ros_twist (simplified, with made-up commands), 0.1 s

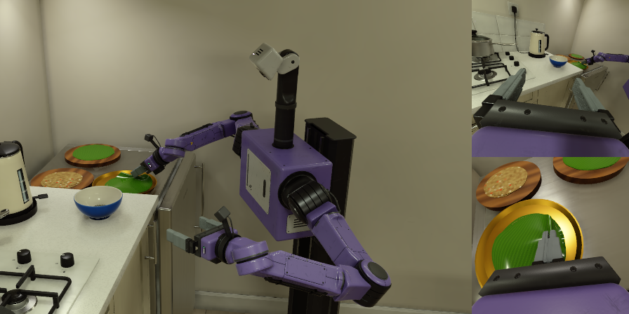R 431 -495 34, 63 -48 -61, -60 -80 0, 2. L 448 344 246, 45 -89 -7, -89 -45 -5, 94. Base. Camera 759 1508 928, -32 -87 -38, -94 33 3

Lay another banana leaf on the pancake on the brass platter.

right_twist: {linear: {x: 0.000, y: 0.000, z: 0.000}, angular: {x: 0.00, y: 0.00, z: 0.00}}
right_gripper: {position: 0.003}
left_twist: {linear: {x: 0.000, y: 0.000, z: 0.000}, angular: {x: 0.00, y: 0.00, z: 0.00}}
left_gripper: {position: 0.094}
cmd_vel: {linear: {x: 0.000, y: 0.000}, angular: {z: 0.00}}
